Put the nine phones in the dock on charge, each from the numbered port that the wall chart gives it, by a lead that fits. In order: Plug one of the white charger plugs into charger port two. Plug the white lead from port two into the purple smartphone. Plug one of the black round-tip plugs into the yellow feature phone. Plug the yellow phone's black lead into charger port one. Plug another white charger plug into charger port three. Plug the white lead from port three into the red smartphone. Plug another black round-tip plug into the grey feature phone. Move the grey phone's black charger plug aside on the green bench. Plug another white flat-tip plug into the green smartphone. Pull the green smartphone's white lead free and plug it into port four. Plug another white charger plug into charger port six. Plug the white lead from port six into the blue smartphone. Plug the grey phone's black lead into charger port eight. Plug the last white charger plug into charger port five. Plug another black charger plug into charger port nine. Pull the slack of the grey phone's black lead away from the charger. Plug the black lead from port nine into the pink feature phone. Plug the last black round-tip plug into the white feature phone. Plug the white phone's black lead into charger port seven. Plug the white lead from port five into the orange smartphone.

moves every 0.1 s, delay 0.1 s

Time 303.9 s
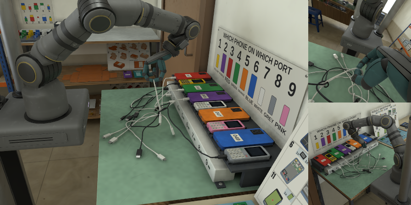C527 R499587443497593463400500509000t515531590i516542592m506538553e462528421

R488496516
R486495517
R486495517
R486495517
R486495518
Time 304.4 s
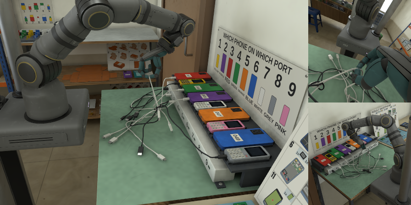C527 R494586450497593463400500509000t515531590i516542592m506538553e460526423

R486495517
R486495517e498497503
R487495516
R490496512
hold
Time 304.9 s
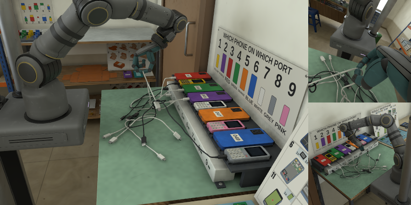C527 R489584457497593463400500509000t515531590i516542592m506538553e459524425

hold
hold
hold
hold
hold
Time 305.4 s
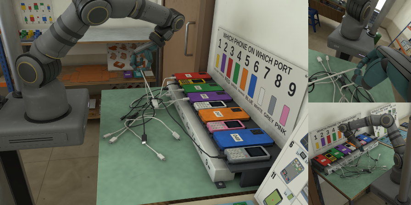C527 R488584458497593463400500509000t515531590i516542592m506538553e459524425

hold
R498498505
R495496510
R492495515
R491494517e502502503
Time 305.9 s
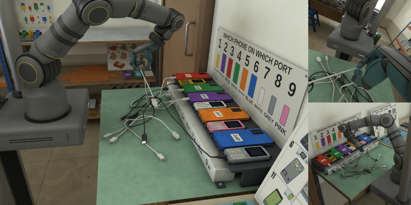C527 R487583460497593463400500509000t515531590i516542592m506538553e459524426

R490494517e504504501
R491495516e505505501
R493496511e503503501
hold
hold
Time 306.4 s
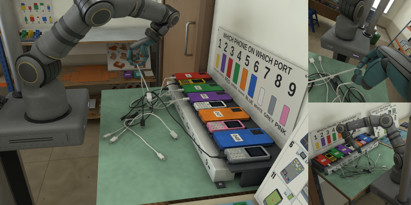C527 R483581466497593463400500509000t515531590i516542592m506538553e460525427

hold
hold
hold
hold
hold
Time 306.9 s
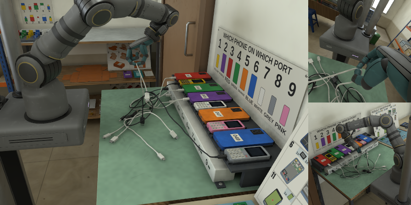C527 R483581466497593463400500509000t515531590i516542592m506538553e460525427

R501490499505502499500e500500489
R502481497510504499500e499501478
R502471496515506498500e498503467
R502467495518507498500e497505463
R502467495518507497500i502491494e496507465
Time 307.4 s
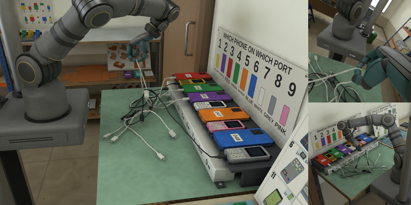C527 R484575466497596474401500513000t515531590i516542592m506538553e460526418

R502470495516506497500e496507470
R501479496511504498500e497506480
Re499503490
hold
hold
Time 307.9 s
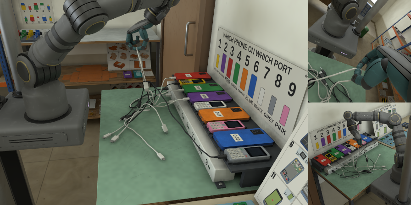C527 R484566465499600491402500520000t515532590i516542591m506538553e459527410

hold
hold
hold
hold
hold
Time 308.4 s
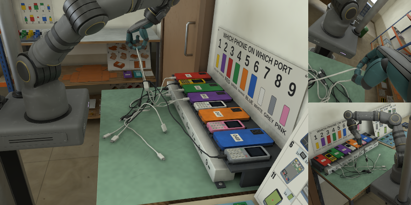C527 R484566465498600491402500520000t515532590i516542591m506538553e459527410

R501492494498504498500
R502484489495508496500
R503476484492512495500e488489497
R503473482490513494500e487489498
R504474482490513495500
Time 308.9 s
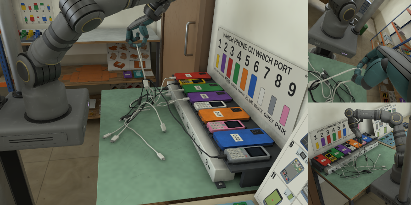C527 R485561462501599486404505528000t515532590i516542591m506538553e455524409

R503478484491512495500
R502485489494509496500
hold
hold
R500499499
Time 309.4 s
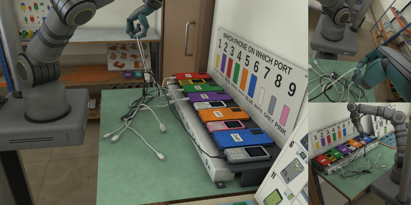C527 R486554456505597476409514540000t515532590i516542591m506538553e452521409

hold
hold
hold
hold
hold
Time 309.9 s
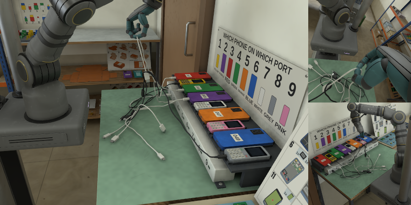C527 R486554456505597476410514540000t515532590i516542591m506538553e451521409

hold
hold
hold
hold
hold
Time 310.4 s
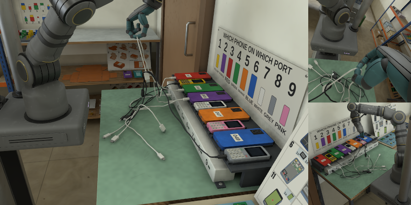C527 R486554456505597476409514540000t515532590i516542591m506538553e451521409

hold
R497505505497494501500e501497508
R494511511494489501500e501495515
R490517517492484500500e503495520
R487521519491481499500
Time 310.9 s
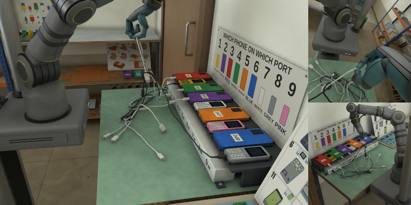C527 R485556458506596473407515533000t515532590i516542591m506538553e452520413

R486523520490479499500
R485524521490479498500
R485525522490479497500
R485525522490478497500
R484523521491478497500
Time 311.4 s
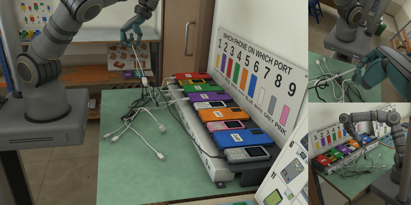C527 R479566467518591463402520502000t515532590i516542591m506538553e455521422

R484520521491477497500
R483518520492477497500
R483517520492477497500
R482517520492477497500e507507525
R483516519492478496500e505506526
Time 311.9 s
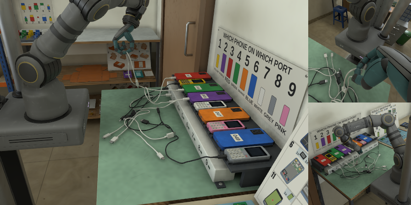C527 R473574475534585460408522468000t515532590i516542591m506538553e458522432

R484515517493480496500e500502525
R487512514494483496500e494497523
R491508509e493496516
R496504505499494499500
R499501501
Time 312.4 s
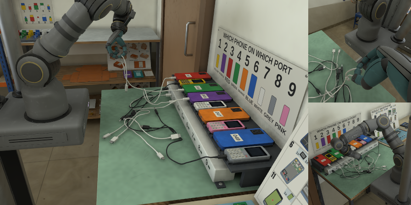C527 R468579481548579462419522445000t515532590i516542591m506538553e457522440

R500500499500499500500
R500499499
hold
hold
hold
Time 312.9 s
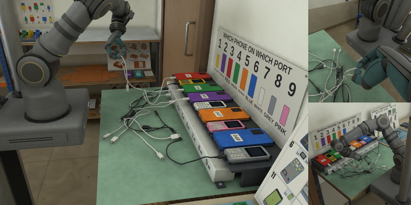C527 R467579482548579463420522444000t515532590i516542591m506538553e457522440

hold
hold
R499506496501505503500
R497513493503510506500
R494521490504515510500
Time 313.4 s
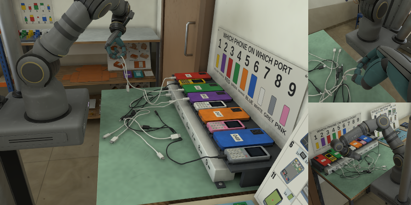C527 R467580481546580462418522446000t515532590i516542591m506538553e457523439

R493525488506519512500
R492528488507521513500
R492528489507521512500
R492528495507518511500
R492526503506514510500
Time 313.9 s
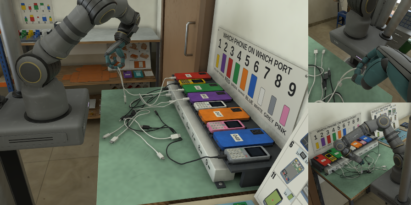C527 R463591477522589460405511471000t515532590i516542591m506538553e462526433

R493525512504510508500
R494523518503506506500
R495522521502504505500
R495521522502503504500
R495521523501503503500
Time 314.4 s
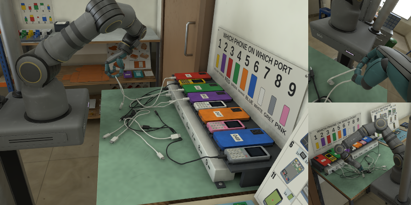C527 R460601483508592462401502483000t515532590i516542591m506538553e467533437

R495522523501503502500
R495522522
R495523521501502500500
R496523521
R496524520501502500500
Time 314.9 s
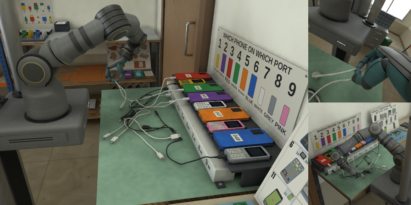C527 R458611492505592462401500487000t515532590i516542591m506538553e469541445

R497524518
R497523516
R497523513
R497523512
R498523511
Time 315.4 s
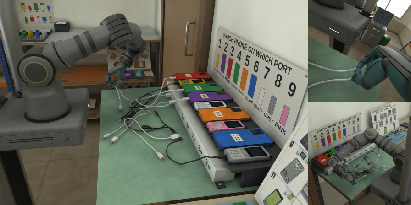C527 R456621499504593463401499488000t515532590i516542591m506538553e470548452

R498522509
R499515506
R499508503
hold
hold
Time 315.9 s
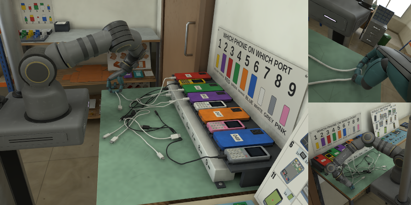C527 R456627503504593463401500488000t515532590i516542591m506538553e470552456

hold
Rt501509495
Rt500502499i501499498m500500502
Rt498488501i498515501m500499503
Rt497481501i497525500m499499508
Rt498480501i496524500m499501506
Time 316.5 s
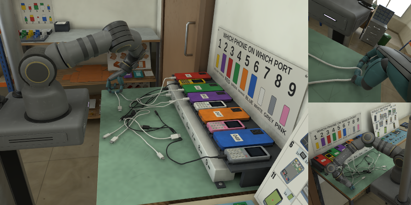C527 R456628503504593463401500488004t514527591i516550592m506537555e470552456

Ri498514499m500500505
Rm500500503
Ri500501500
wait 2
R501499499
R502499500
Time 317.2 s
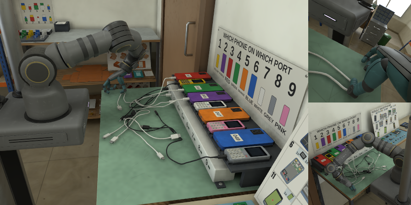C527 R456627503504593463401500488030t513510591i513569591m505537562e470552456

R504499500
R507498500
R510497500
R514496500
R515494500
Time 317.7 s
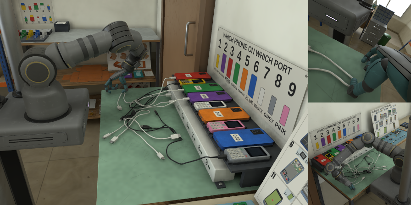C527 R459627503504593463401500488030t513510591i513569591m505537562e470553456

R513488498
R510481496e501495494
R506475492
R504474488t500501499i500497500
R502479478t501507499i500495500
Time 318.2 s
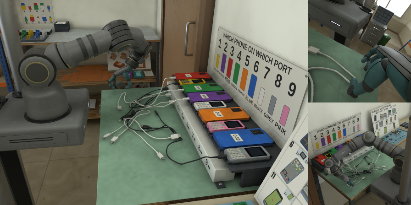C527 R463620501504593463401500488030t513510591i513568591m505537562e470550453

R503487468t501506499
R503495458500499500500i501495500
R503502453i500495500
R502505454t500501500i500495500
R502505460t500501500i500497500
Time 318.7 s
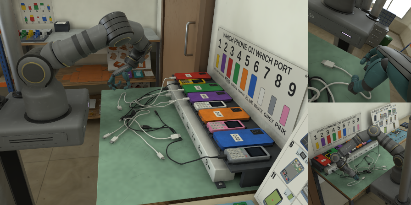C527 R464617486505593463401500487019t514517590i514560591m505537562e471542440

R501504473t500502500i500499500
Rt500500501i500499500
Rt500502500i500497499m500500499
Ri500501500m501500500
R500499499i500501500m500500501
Rm500500501
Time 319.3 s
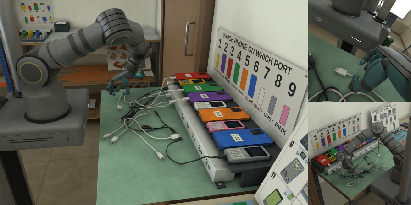C527 R464619479505593463401500487016t514519590i514559591m506537562e471541435

R501502496500497500500
R501508491500493500500
R502514487500489500500
R502518484500487500500
R501518485500488500500
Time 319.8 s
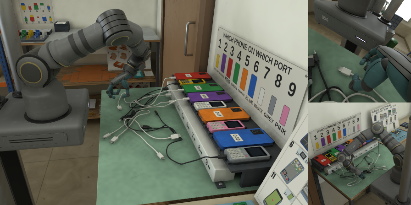C527 R465622476508593464403500478016t514520590i514559591m505537563e471541435

R501517488500491500500
R500516492
R500514496500497500500
R500511498
R500507499
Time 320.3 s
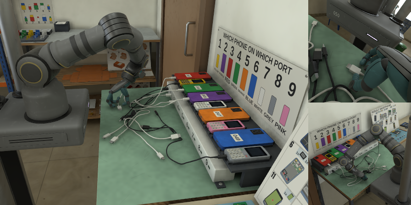C527 R465629473511593464405500469016t514520590i514559591m505537563e472544436

hold
hold
Rt501505500i501495500
hold
hold
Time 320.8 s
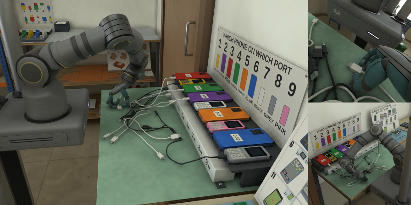C527 R465630473511593464405500469011t514523590i515555591m505537563e473544436

Ri500495500
Rt500501500
Rt500502500i500495500
Rt500500501i500499500
Rt500501499i500498499m500500499
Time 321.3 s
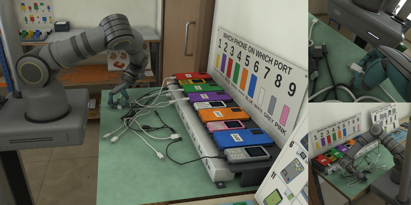C527 R465630473511593464405500469006t515525591i515551592m505537563e473544436

Rt500502498i501497498m500500497
hold
Rt500503499i500496499m500500497
Ri500496499m500500497
hold
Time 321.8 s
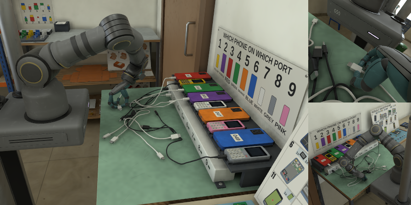C527 R465630473511593464405500469006t515526590i515550592m505537559e473544436

Rm500500497
hold
hold
R501489498500499500500t500506498i501493497m500500499e499496495
R502479496500497500500t501510495i502490494m500501499
R504471494500495500500t501512495i502489494m500501498
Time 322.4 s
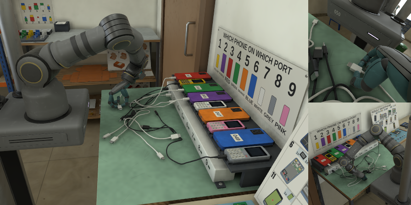C527 R465627473512593465405500468006t514526590i515550592m505537555e472543435

R506470492500492500500t501509496i502491495
R510475488500487500500t501506498i501494497m500500498
R513482484500482500500
R515489481499479500500
R517493480499477500500
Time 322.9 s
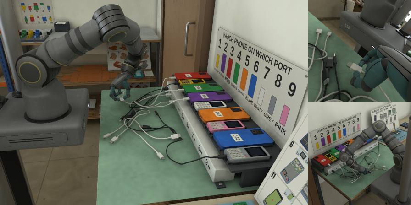C527 R469618468518593468413500451006t515526590i515550592m505538553e469537432

R518494480499476500500
R518495479500475500500
R518495479500475500500e494491487
R518495479500475500500
R519496480500475500500
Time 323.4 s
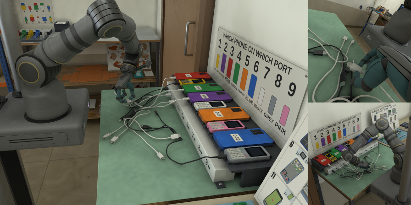C527 R477616460528593476435500424006t515526590i515550592m505538553e467533427

R519497481500475500500
R521499483500476500500
R522501485499476500500
R524503487500476499500
R524504488500475499500
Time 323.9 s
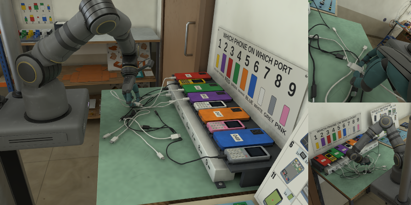C527 R486616454535593487465500406006t515526590i515550592m505538553e464529422

R525504488500475499500t501507497i502493496e494496486
R525505489500475500500t501509497i502492496
R526505489500475500500t501507497i501493497
R528506490500476500500t501508497i501492496
R534510492500479500500t501510496i501490495
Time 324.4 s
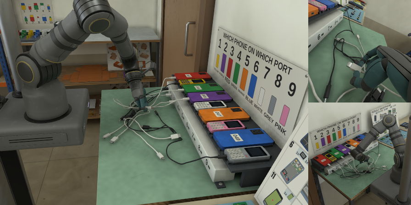C527 R496618450537593500499500400005t515526590i516550592m505538553e461527417

R540513497500482500500t501511495i502489494
R541515503500487500500t501512494i502488493
R537514509500491499500t501513494e515518504
R527510517e516518508
R518507522i500488493
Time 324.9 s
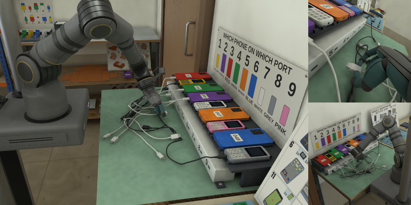C527 R511623452537593506517500402005t514526590i518549592m505538553e465533417

R511504525
R507503525
R504501518t501512495i502488494
Rt501508496i502492496
R501500504t501507497i502493497
